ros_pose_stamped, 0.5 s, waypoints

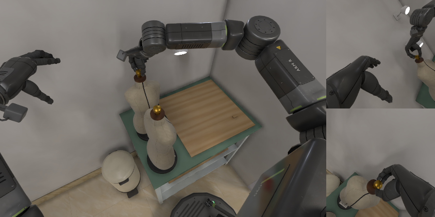R 619 -139 1186, 4 -2 -100, 99 -17 4, 21, tips 14 29 124, 24 66 125, 6 63 125, -10 40 59, -21 40 54. L 644 144 1317, 33 -47 -82, -47 67 -57, 96, tips 15 12 123, 21 -106 124, 4 -106 125, -13 -107 122, -28 -104 102. Base. Camera 164 170 1640, 44 -41 -80, -72 -70 -3
right_pose: {position: {x: 0.6189, y: -0.1389, z: 1.1857}, orientation: {x: 0.763, y: 0.646, z: 0.007, w: 0.021}}
right_gripper: {position: 0.0209}
right_thumb: {thumb_x: 0.0141, thumb_y: 0.0289, thumb_z: 0.1241}
right_index: {index_x: 0.0240, index_y: 0.0664, index_z: 0.1251}
right_middle: {middle_x: 0.0065, middle_y: 0.0633, middle_z: 0.1246}
right_ring: {ring_x: -0.0098, ring_y: 0.0401, ring_z: 0.0590}
right_little: {little_x: -0.0213, little_y: 0.0399, little_z: 0.0536}
left_pose: {position: {x: 0.6436, y: 0.1440, z: 1.3166}, orientation: {x: -0.287, y: 0.909, z: -0.287, w: 0.091}}
left_gripper: {position: 0.0960}
left_thumb: {thumb_x: 0.0150, thumb_y: 0.0120, thumb_z: 0.1231}
left_index: {index_x: 0.0211, index_y: -0.1057, index_z: 0.1242}
left_middle: {middle_x: 0.0040, middle_y: -0.1062, middle_z: 0.1253}
left_ring: {ring_x: -0.0126, ring_y: -0.1069, ring_z: 0.1215}
left_little: {little_x: -0.0281, little_y: -0.1044, little_z: 0.1022}
base: {forward: 0.0000, left: 0.0000, turn_left: 0.000}

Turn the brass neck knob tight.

right_pose: {position: {x: 0.6190, y: -0.1361, z: 1.1867}, orientation: {x: 0.976, y: 0.216, z: -0.002, w: 0.022}}
right_gripper: {position: 0.0063}
right_thumb: {thumb_x: 0.0177, thumb_y: 0.0371, thumb_z: 0.1222}
right_index: {index_x: 0.0232, index_y: 0.0622, index_z: 0.1241}
right_middle: {middle_x: 0.0064, middle_y: 0.0610, middle_z: 0.1237}
right_ring: {ring_x: -0.0097, ring_y: 0.0417, ring_z: 0.0571}
right_little: {little_x: -0.0212, little_y: 0.0407, little_z: 0.0524}
left_pose: {position: {x: 0.6439, y: 0.1455, z: 1.3164}, orientation: {x: -0.287, y: 0.909, z: -0.287, w: 0.092}}
left_index: {index_x: 0.0211, index_y: -0.1056, index_z: 0.1242}
base: {forward: 0.0000, left: -0.0001, turn_left: 0.000}
